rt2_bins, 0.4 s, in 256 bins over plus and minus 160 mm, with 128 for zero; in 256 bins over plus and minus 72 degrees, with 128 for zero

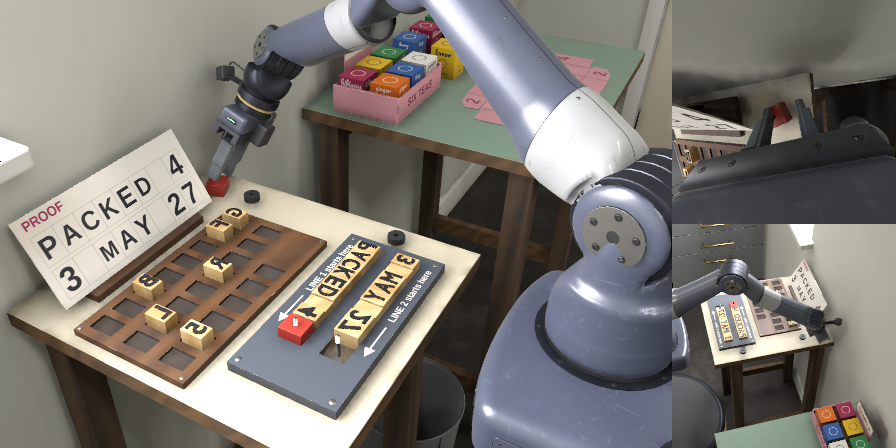R 709 -105 29, 36 34 -87, 14 -94 -31, 34. Base. Camera 37 655 607, 42 -71 -57, -86 -50 -1

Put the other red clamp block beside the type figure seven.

0 126 124 129 128 128 128 177 128 128 128
